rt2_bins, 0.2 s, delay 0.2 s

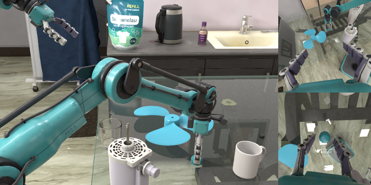R 755 -179 39, 0 0 -100, -81 -58 0, 65. L 513 255 433, 45 -63 -63, -78 -62 6, 116. Camera -105 -754 769, 62 65 -43, 73 -69 1

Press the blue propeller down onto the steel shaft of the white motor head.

0 128 128 126 128 128 128 111 128 128 128 128 128 128 0
